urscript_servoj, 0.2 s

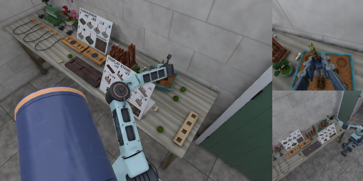R joints -60 72 -70 85 -62 -52 -78, 730 323 176, 61 42 -68, 57 -82 1, 20. Torso joints 381. Base. Camera -15 -9 1026, 45 35 -82, 60 -80 -1
servoj([-1.0523, 1.2549, -1.2280, 1.4861, -1.0852, -0.9010, -1.3593])
rq_move(217)
set_torso([0.381])
set_base([0.000, 0.000, 0.0000])

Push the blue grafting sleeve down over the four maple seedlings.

rq_move(193)
set_base([0.000, 0.000, 0.0001])
